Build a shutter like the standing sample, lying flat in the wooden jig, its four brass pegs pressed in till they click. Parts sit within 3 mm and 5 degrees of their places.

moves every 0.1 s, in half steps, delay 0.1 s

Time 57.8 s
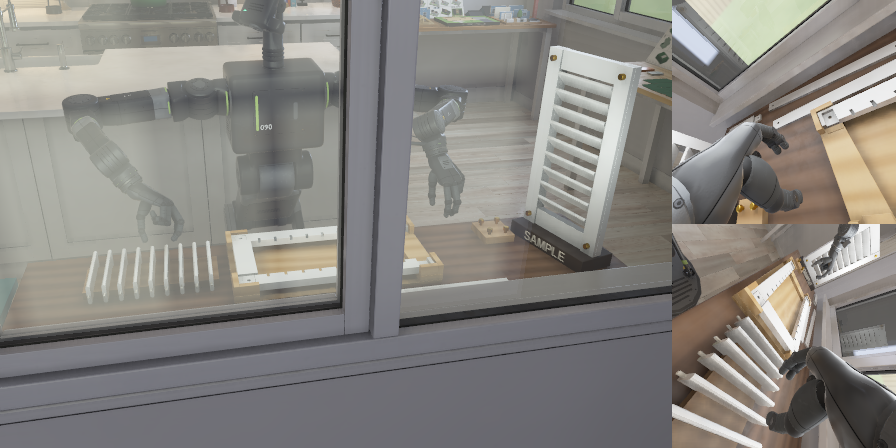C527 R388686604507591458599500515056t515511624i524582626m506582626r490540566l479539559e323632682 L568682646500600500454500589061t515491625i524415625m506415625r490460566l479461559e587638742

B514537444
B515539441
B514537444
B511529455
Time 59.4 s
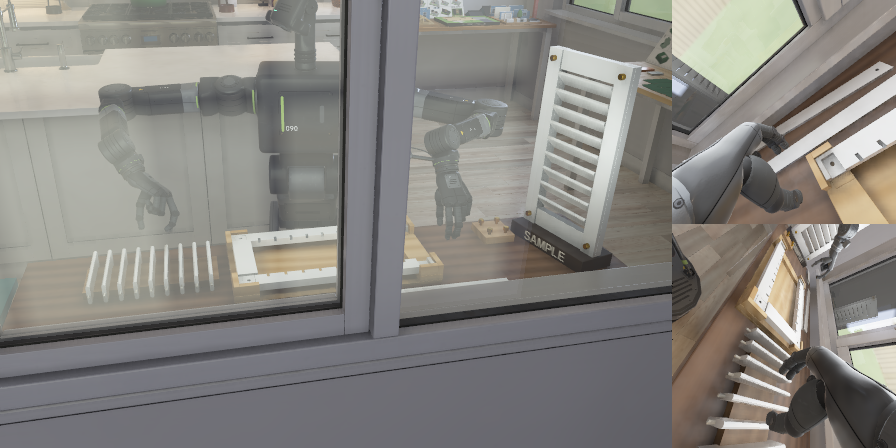C527 R382685618496591458600500491056t515511624i524582626m506582626r490540566l479539559e337632710 L568683616501600500476500597061t515491625i524415625m506415625r490460566l479461559e608638705

L586516495495488484500
L599518495494486479500
L600520494493484478500
L605520493494484477500
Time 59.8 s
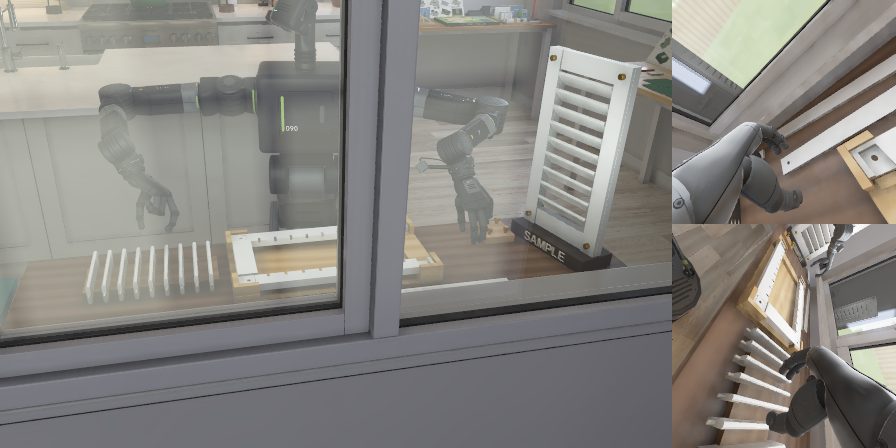C527 R382685618496591458600500491056t515511624i524582626m506582626r490540566l479539559e337632710 L585686614513599497468507595061t515491625i524415625m506415625r490460566l479461559e609637709

L603520495494484477500
L603520495493484478500
L603522495493484478500
L603520495493484478500
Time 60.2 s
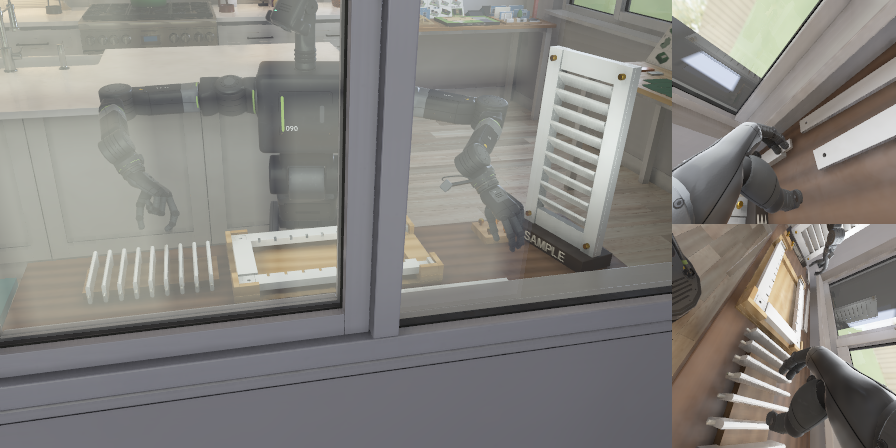C527 R382685618496591458600500491056t515511624i524582626m506582626r490540566l479539559e337632710 L609691613529595495459517590061t515491625i524415625m506415625r490460566l479461559e609638712

L602522493493486478500
L599528490495488481500e496508485
L597534487495490484500
L590538482496492488500
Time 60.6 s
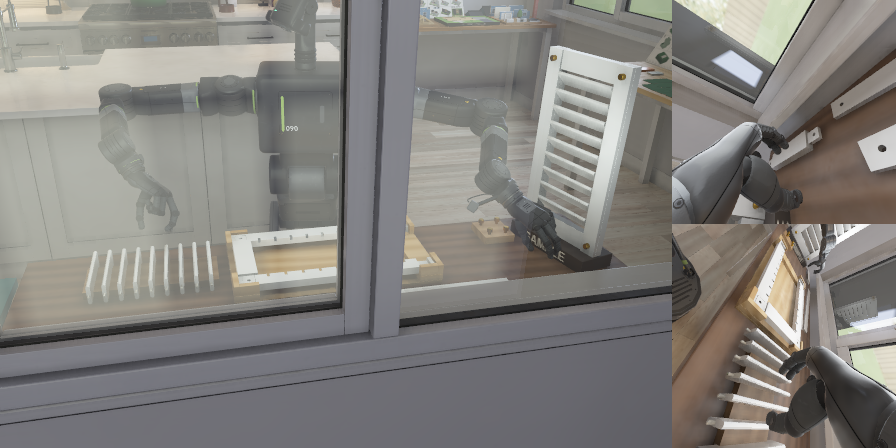C527 R382685618496591458600500491056t515511624i524582626m506582626r490540566l479539559e337632710 L631696611544590495453528584061t515491625i524415625m506415625r490460566l479461559e609640710

L579546480
L556538484
L535524490
L515510493
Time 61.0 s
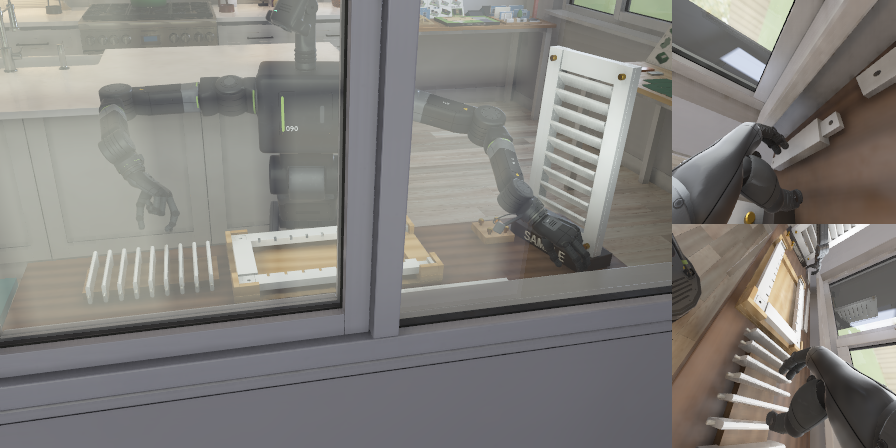C527 R382685618496591458600500491056t515511624i524582626m506582626r490540566l479539559e337632710 L648705607549587496452531582061t515491625i524415625m506415625r490460566l479461559e606644704

L503502498
hold
hold
hold
hold
